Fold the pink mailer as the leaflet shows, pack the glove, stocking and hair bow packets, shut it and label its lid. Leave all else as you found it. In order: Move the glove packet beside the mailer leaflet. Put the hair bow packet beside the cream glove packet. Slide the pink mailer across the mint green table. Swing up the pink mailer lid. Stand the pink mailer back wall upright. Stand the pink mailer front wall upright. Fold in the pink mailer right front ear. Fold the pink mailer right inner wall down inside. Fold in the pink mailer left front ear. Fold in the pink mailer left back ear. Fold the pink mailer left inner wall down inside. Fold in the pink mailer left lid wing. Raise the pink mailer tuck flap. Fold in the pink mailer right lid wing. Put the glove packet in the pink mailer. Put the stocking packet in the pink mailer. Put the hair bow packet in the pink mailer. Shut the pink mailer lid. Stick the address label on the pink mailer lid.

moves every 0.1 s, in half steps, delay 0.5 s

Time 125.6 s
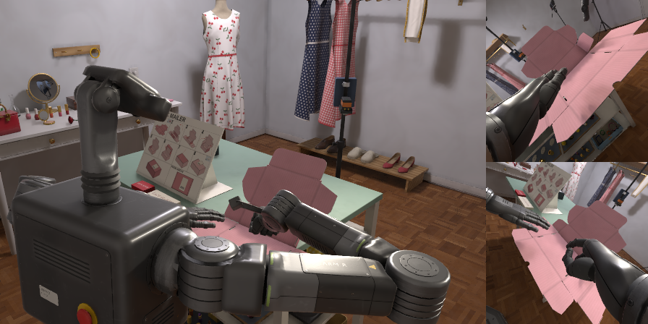C522 R511646474476595519510483598000t533578595i529610621m505540564r490538559l478537554e571608379 L468669510529595515417532455029t556396574i527357597m505347602r482355597l460377585e356628507

Rt492450531i495497502m500516546r499499531l502496518
Rt487426524i494496502m499544556r496534560l499511545
Rt485432508i495497501m499565540r497564554l493547550
Rm499551515r498561527l492569527
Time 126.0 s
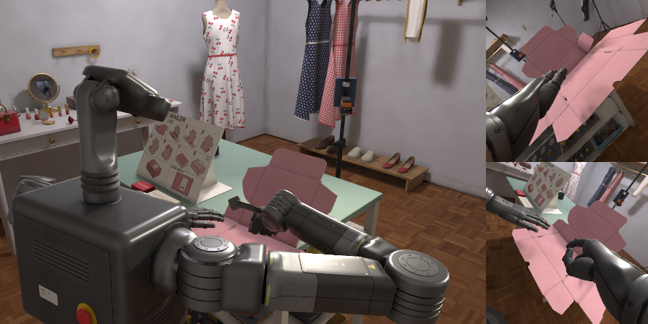C522 R511646474476595519510483598000t533578595i529610621m505540564r490538559l478537554e571608379 L468669510529595515417532455029t556396574i527357597m505347602r482355597l460377585e356628507

Rt494481496m499527501r500534503l497550504
Rr501516498l499523494
Rl500509496
Rm500501500r500505499
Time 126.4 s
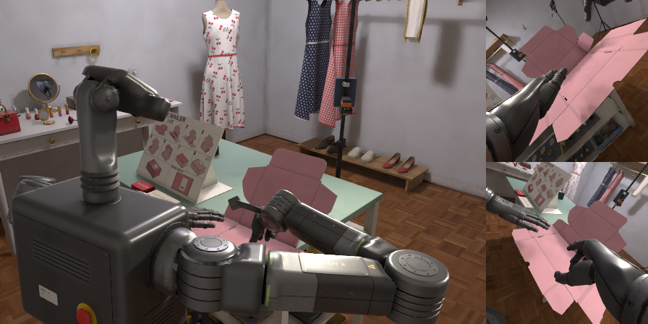C522 R511646474476595519510483598054t523517627i523607624m505566619r489551610l478538590e571608379 L468669510529595515417532455029t556396574i527357597m505347602r482355597l460377585e356628507

hold
R504498500500502502500t500502501i500498501m500498500r500499500l500501499 L504500498
R532502502506506512500r500498500 L522510490500498500500
R564506504510512524500 L544522482500496500500
